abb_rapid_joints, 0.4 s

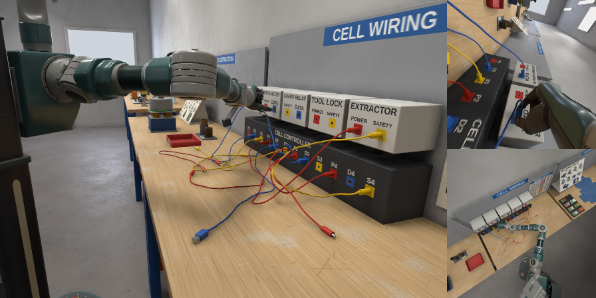R joints 51 96 -61 105 -3 -14 30, 578 -506 208, 72 -59 -37, 68 69 22, 4, tips 13 33 125, 17 58 127, 7 45 62, -10 43 56, -22 42 51. Torso joints 614. Base. Camera -490 -848 339, 87 42 -25, 44 -90 1
MoveAbsJ [51.3,95.5,-61.2,105.5,-2.6,-13.6,29.5], vmax, fine, tool0;
g_MoveTo 3.6;
Set_thumb [12.5,32.9,124.8];
Set_index [16.6,57.7,126.6];
Set_middle [6.7,45.4,62.5];
Set_ring [-10.1,43.5,55.5];
Set_little [-21.8,41.6,50.6];
Set_torso [613.7];
Set_base [0.0,0.0,0.0];

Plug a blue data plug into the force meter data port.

MoveAbsJ [48.9,94.7,-58.3,103.7,2.6,-12.6,24.1], vmax, fine, tool0;
g_MoveTo 0.0;
Set_thumb [16.0,51.4,118.9];
Set_index [19.1,39.3,119.4];
Set_ring [-10.3,43.0,56.0];
Set_little [-21.2,40.9,50.8];
